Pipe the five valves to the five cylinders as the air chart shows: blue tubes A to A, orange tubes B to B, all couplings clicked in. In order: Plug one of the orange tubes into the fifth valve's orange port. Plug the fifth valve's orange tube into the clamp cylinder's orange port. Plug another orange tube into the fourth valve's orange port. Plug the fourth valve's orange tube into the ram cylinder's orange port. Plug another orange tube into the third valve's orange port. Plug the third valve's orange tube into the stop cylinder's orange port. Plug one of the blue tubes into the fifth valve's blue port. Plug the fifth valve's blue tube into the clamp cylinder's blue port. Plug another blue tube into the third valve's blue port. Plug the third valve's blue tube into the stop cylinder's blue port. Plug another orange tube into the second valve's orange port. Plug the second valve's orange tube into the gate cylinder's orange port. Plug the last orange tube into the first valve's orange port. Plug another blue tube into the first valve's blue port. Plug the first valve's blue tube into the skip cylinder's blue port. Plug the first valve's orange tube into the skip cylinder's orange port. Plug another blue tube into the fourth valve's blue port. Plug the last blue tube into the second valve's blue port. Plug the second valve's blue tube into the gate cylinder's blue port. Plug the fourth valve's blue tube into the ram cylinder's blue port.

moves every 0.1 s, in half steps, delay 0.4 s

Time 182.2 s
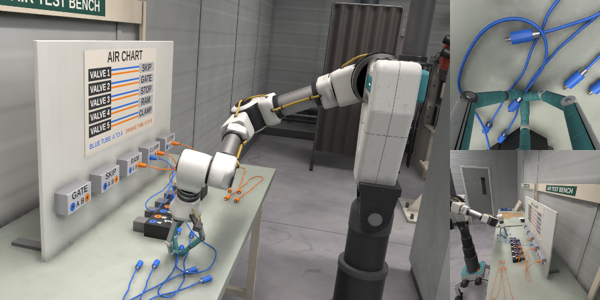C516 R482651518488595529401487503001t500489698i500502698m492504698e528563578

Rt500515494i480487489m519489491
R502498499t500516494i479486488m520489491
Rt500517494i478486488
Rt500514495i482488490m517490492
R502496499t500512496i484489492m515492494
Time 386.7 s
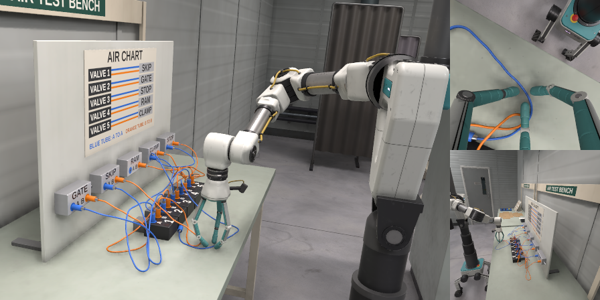C516 R505651535500600500475500403020t500483700i514508700m485508700e558539599

Rt500505500i495497500m504497500
Rt500505500i495497500m505497500
Rt500506500i494497500m505497500
Rt500507499i493496499m506497499
Rt500508499m507496499
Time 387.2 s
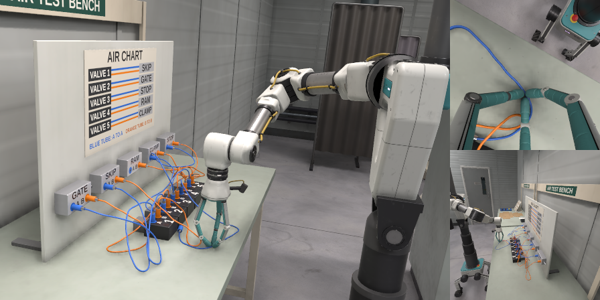C516 R505651535500600500475500403004t500492700i507504700m493504700e558539599

Rt500508497i490494496m509495496
Rt500516493i481489491m519489491
Rt500523489i472483485m527484485
Rt500524489i471483484m528483485
R502502499
hold
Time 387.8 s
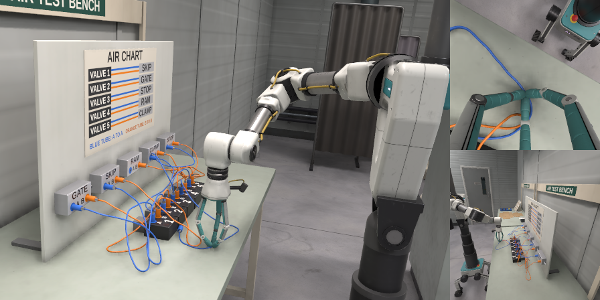C516 R505651535500600500475500403000t500495701i506503702m495504701e558539599

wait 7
R500500497
R500496497
R500490497
R500482497
R502472499
R502466499
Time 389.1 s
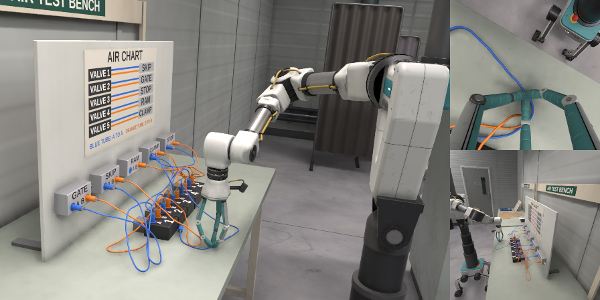C516 R505651535500600500475500403000t500497700i505504701m496503701e558539599

R502468499
hold
hold
R502494496
hold
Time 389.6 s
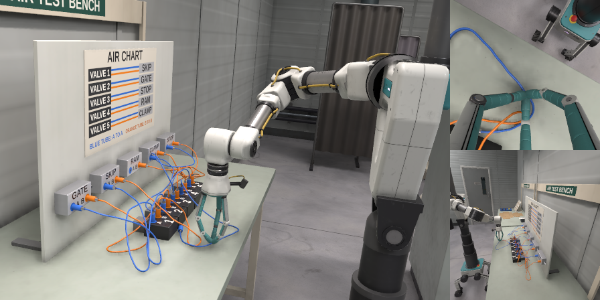C516 R505647535500600500475500403000t500497700i505504701m496503701e559537599

hold
hold
R497496481
R493492464
R487488445
R485484434
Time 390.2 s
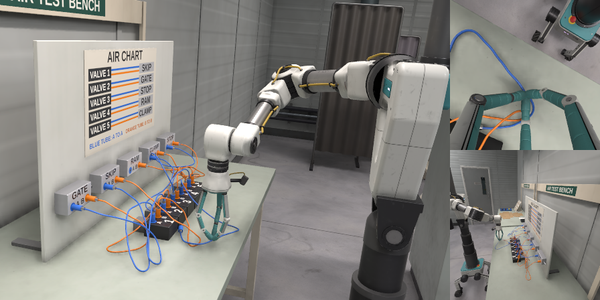C516 R505645535500600500475500403000t500497700i505504701m496504701e559536600

R483480428
R483476428e455498465
R479472429e455490465
R477466433
R477460436
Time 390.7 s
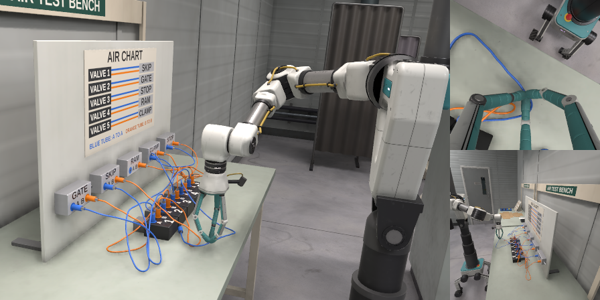C516 R503644527500600500475500403000t500497700i505504701m496503701e554537596

R478454440
R477446449
R478440459
R480434470
R483434480
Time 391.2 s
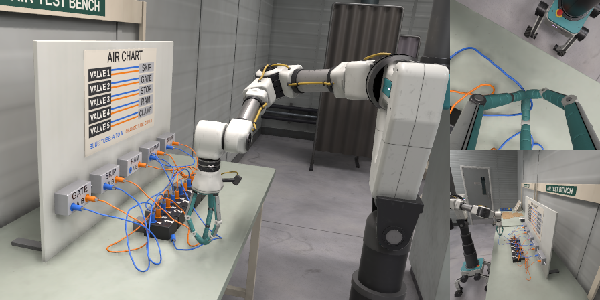C516 R499638514500600500475500403000t500497700i505504701m496503701e545536589

R488438492
R492446499e505468509
R497464503e505478506
Re504484507
hold
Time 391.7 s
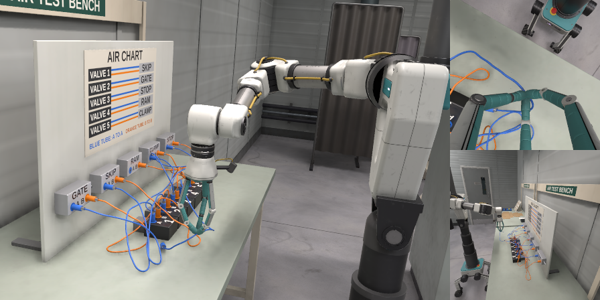C516 R495626508500600500475500403000t500497700i505504701m496504701e539531584

hold
hold
hold
hold
hold
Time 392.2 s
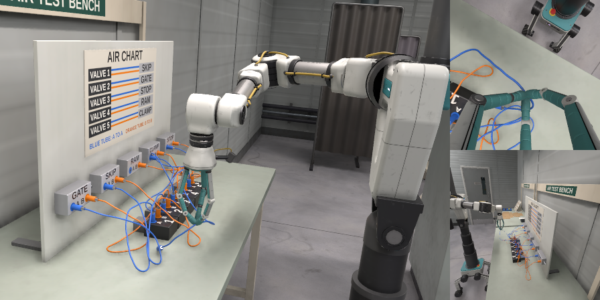C516 R494621508500600500475500403000t500497700i505504701m496504701e539526584

R519508497
R538516499
R557528499
R564534501
R564542501
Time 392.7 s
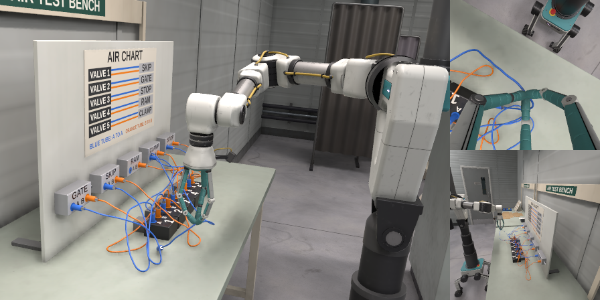C516 R494621508500600500475500403000t500497700i505504701m496504701e539526584

R562546502
R559550502
R555554503
R549558503
R544562505e523534515
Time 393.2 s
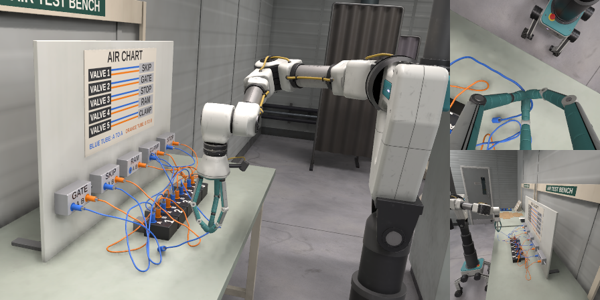C516 R504627509500600500475500403000t500497700i505504701m496504701e542530587

R535564507e520532512
R526566509
R516558507
R508548506
R503530503
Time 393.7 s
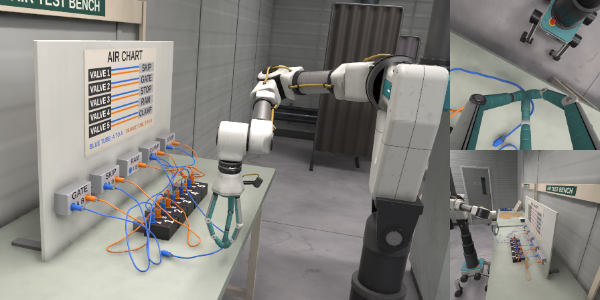C516 R514638510501600500475500403000t500497700i505504701m496504701e546537590

R503516500
hold
hold
hold
R507500515
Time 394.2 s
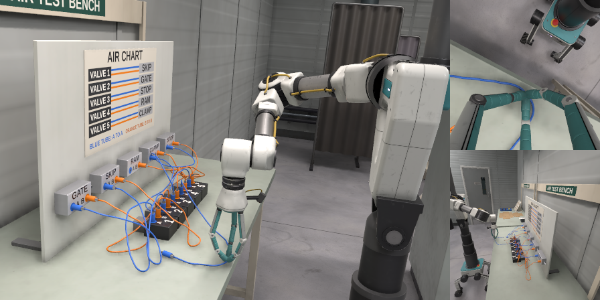C516 R516649512501600500475500403000t500497700i505504701m496504701e548543590

R513500531
R516500547
R519500553
R515502555
R515502555
R513502555
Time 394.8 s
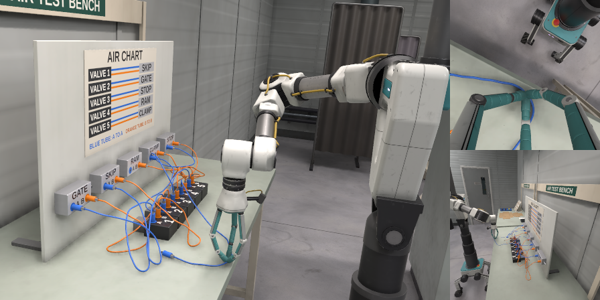C516 R517649514500600500475500403000t500497700i505504701m496504701e550543592

R510502549
R509502535
hold
R502498506
hold
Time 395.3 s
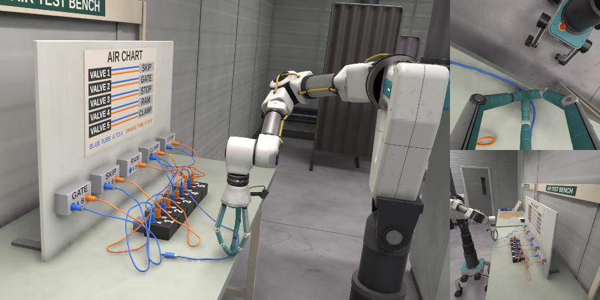C516 R520650525500600500475500403000t500497700i504504701m496504701e559542599

hold
Rt500521491i472483485m527483486
Rt500512494i481488490m518488490
Rt500496498i499498496m500498496
Rt500485500i511505499m488505499
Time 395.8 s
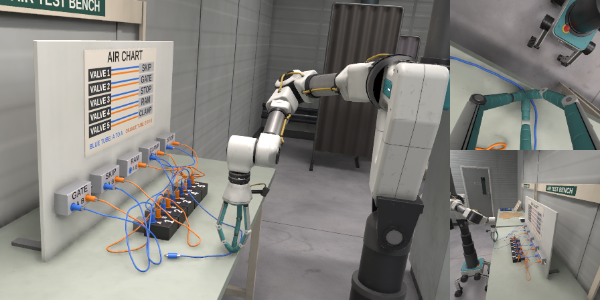C516 R521650529500600500475500403000t500497700i504504701m496504701e563541601

Rt500484500i513507499m486508499
Rt500489501i511507501m489507501
hold
hold
hold
hold
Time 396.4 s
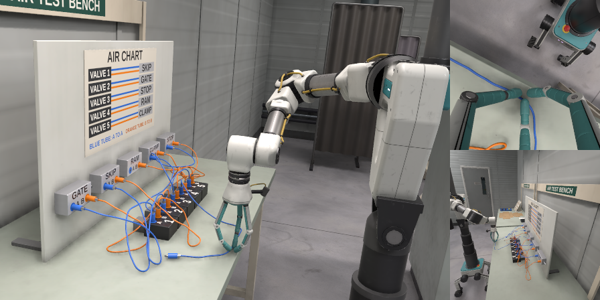C516 R521650529500600500475500403017t500484699i512507699m487507699e563541601

R500496497
R493480495e500486503
R484462490498502501500e493472501
R469448485500508506500e490468501
R455444481499516508500e486474496
R442446476499528514500
R437452472500536518500
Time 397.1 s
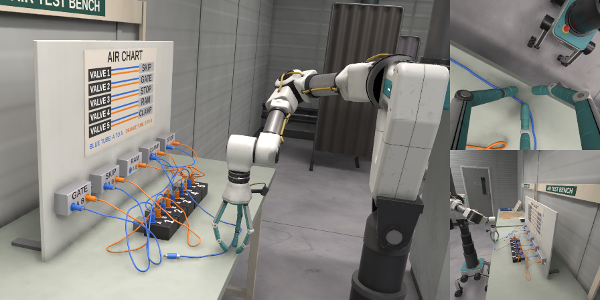C516 R520649529500600500474500403026t500481699i517510699m483510699e563541601

R433458471500540521500
R430462470501542523500
R427466470499544524500
R426470469499544524500
R425474467499544524500
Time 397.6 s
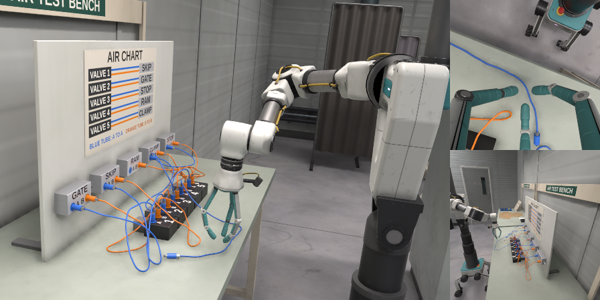C516 R510639525493600500460497408026t500481699i517510699m483510699e559536600

R427478467498542523500
R430488467500538521500
R437496472500532518500e466520466
R456500479e477510480
R477500488
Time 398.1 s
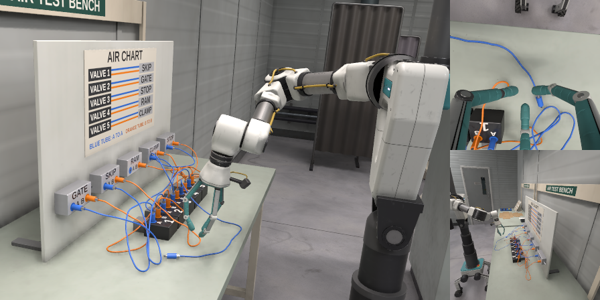C516 R494633520478598504437489424026t500481699i517510699m483510699e553539595

R493500495500504503500
R500498497
hold
hold
R500516494
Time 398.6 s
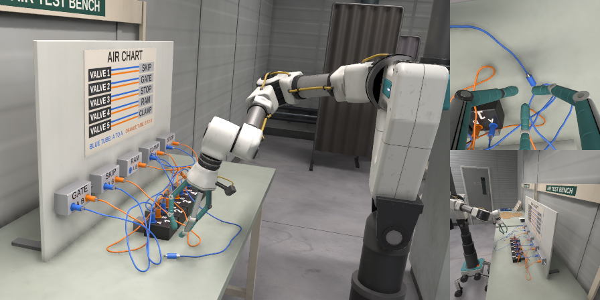C516 R484633516470595508426483435026t500481699i517510699m483510699e546542589

R500536494500502500500
R501554492
R499560493501504502500
R500560494
R502560496501504502500
R502552496e503528492
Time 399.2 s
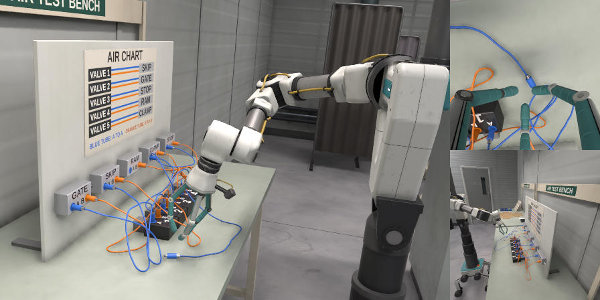C516 R484636516470595508425482436026t500481699i517510699m483510699e546543588

R503544497500504500500e502520493
R500526497
hold
hold
hold
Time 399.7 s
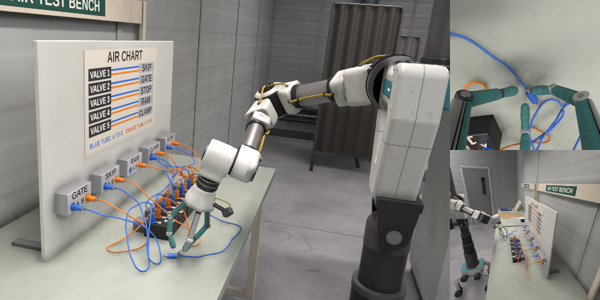C516 R483648515470595509424482438026t500481699i517510699m483510699e546550585

R503500497t500502500i498498500m501499500
R503502497t500504500i496497500m503498500
Rt500504500
R500504497t500504500i496498500m503498500
Rt500504500i496498500m503498500
R500502497i496498500m503498500
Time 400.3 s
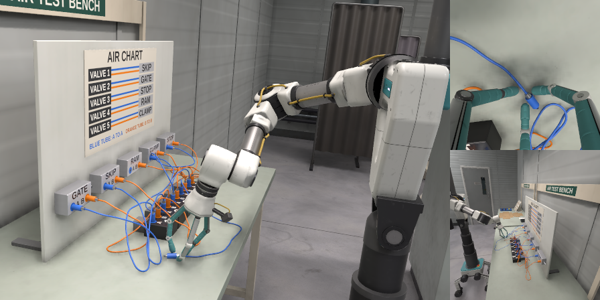C516 R483650516470595510423482438024t500482699i516509699m484510699e545552584

Rt500503500i496498500m499500500
Rt500503500i501500500m499501500
Rt500504501
hold
Rt500504500i501500500
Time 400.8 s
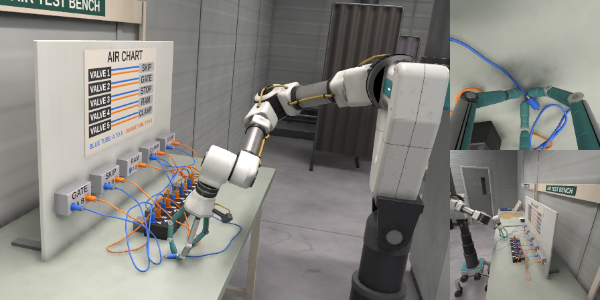C516 R483651515470595510423482438013t500488699i510506700m487507699e545552584

Rt500505500
R500496497t500505500
R502490499t500505500
R500480497t500506500
R500466497t500505498i495496498m506497498
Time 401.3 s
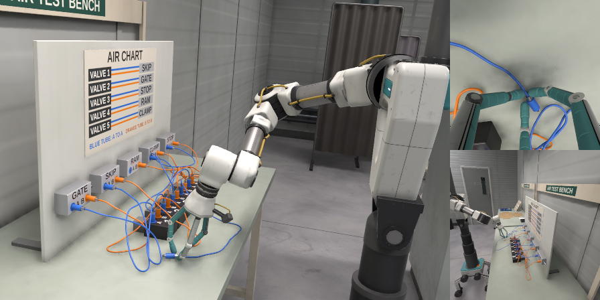C516 R483651515470595510423482438011t500493699i511507699m486508699e545552584

R500448497t500511495i485490494m515491495
R502432499t500517491i476485489m523487490
R502420499t500518491i476484489m521488491
R502418499t500515493i481487491m514493494e501454517
R502438496t500509497i489491496m506497498e500464513
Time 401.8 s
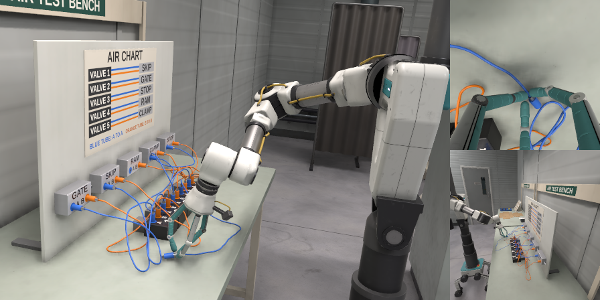C516 R483648515470595510423482438005t500499700i511508699m489506698e546551585

R500462497t500507498i491493497m504499499e499474508
Rt500507497
Rt500508497i490492496m506497498
Rm507497498
hold
